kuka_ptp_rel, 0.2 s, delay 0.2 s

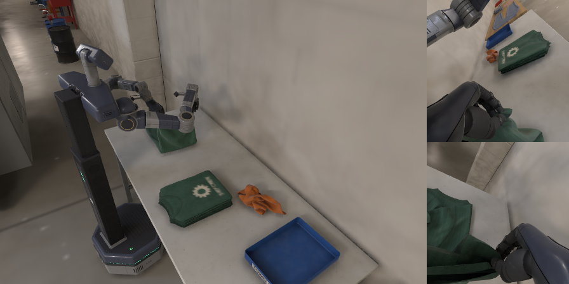R joints 30 82 -78 73 87 -65 -15, 591 -74 252, -2 -4 -100, 58 81 -5, 0, tips 15 44 122, 17 58 126, 3 56 124, -12 52 121, -27 53 109. L joints 37 78 -86 117 83 -57 -2, 348 -27 251, 1 -10 -100, -15 98 -10, 0, tips 16 -47 121, 20 -61 126, 4 -57 125, -13 -53 122, -28 -55 109. Torso joints 639. Base. Camera -424 -1454 1231, 53 61 -59, 75 -66 -1

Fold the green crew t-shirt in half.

R: PTP_REL {A1 5.26, A2 -0.82, A3 0.51, A4 3.70, A5 -0.40, A6 -1.17, A7 -0.37}
L: PTP_REL {A1 -5.58, A2 0.45, A3 0.42, A4 -1.83, A5 -1.20, A6 -0.32, A7 2.14}
SET_base({forward 7.0, left 12.9, turn_left 1.77})
